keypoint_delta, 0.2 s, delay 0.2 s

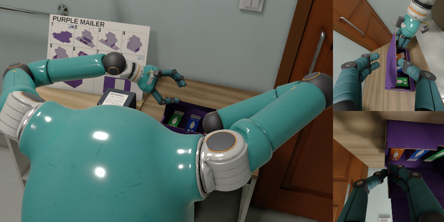R 216 885 995, 20 64 74, -97 4 23, 0, tips 0 -9 145, 12 7 147, -12 6 146. L 67 763 1007, 86 50 9, -27 60 -76, 40, tips 0 29 145, 12 -28 146, -12 -28 147. Base. Camera 995, 2 64 76, 100 -4 0

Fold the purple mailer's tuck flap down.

R500500500500500500500500500t500506498i500494497m500498499 L509508496502497506499501496t500495500i500505500m500505500 B500500500
